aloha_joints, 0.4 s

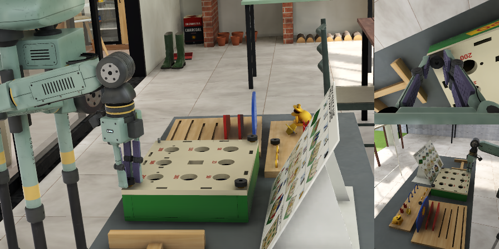R joints 112 99 -74 107 -77 102 -161, 471 -392 104, 0 0 -100, 36 93 0, 26. Torso joints 563. Base. Camera 876 -1640 611, -20 94 -29, 98 18 -7
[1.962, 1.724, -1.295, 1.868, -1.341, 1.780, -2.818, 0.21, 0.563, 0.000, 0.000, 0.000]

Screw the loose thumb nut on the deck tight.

[1.965, 1.732, -1.303, 1.869, -1.337, 1.770, -2.706, 0.00, 0.563, 0.000, 0.000, 0.000]
